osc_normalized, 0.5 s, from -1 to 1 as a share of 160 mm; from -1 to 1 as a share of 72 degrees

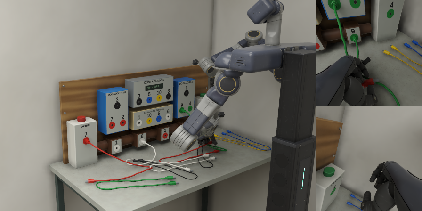R 506 -183 319, 30 -29 -91, 8 -94 33, 13, tips 17 27 106, 17 67 107, 6 43 74, -10 40 66, -21 39 59. L 415 -72 34, -3 -56 -83, -100 5 0, 10, tips 17 -29 107, 18 -65 108, 6 -43 74, -10 -40 66, -22 -39 59. Base. Camera -933 1378 769, 75 -60 -26, -62 -78 1

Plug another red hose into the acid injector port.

[0.000, 0.000, 0.000, 0.000, 0.000, 0.000, 0.72, 0.000, 0.000, 0.000, 0.000, 0.000, 0.000, 0.000, 0.000, 0.000, 0.000, 0.000, 0.000, 0.000, 0.000, 0.000, 0.005, -0.002, -0.045, 0.000, 0.000, 0.000, 0.97, 0.000, -0.017, -0.008, 0.005, 0.045, -0.007, 0.000, 0.000, 0.000, 0.000, 0.000, 0.000, 0.000, 0.000, 0.000, 0.000, 0.000, 0.000]
